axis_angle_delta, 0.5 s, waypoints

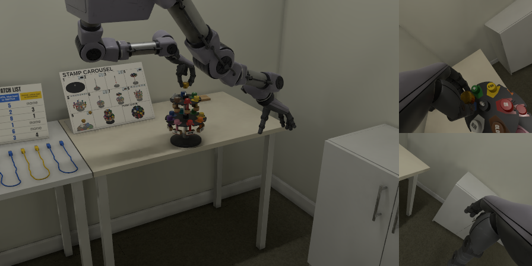R 604 18 991, 0 0 -100, 100 0 0, 96, tips 15 -12 123, 26 105 124, 5 106 125, -16 106 122, -40 102 103. L 457 449 1069, -1 0 -100, -99 -17 1, 25, tips 15 -26 125, 22 -67 125, 5 -67 126, -12 -42 57, -28 -40 52. Base. Camera -343 -1100 1608, 45 80 -41, 87 -49 1

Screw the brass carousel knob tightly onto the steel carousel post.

right position: -0.1 -0.1 0.0
left position: -0.9 -1.9 -1.5; rotation: 0.11 0.99 0.01 1.4; gripper: 1.0; thumb: 0.0 -0.9 -0.2; index: 0.0 0.4 -0.1; middle: 0.0 0.6 -0.2; ring: 0.0 0.0 0.0; little: 0.0 0.1 0.1
base: 0.0 -0.1 0.0
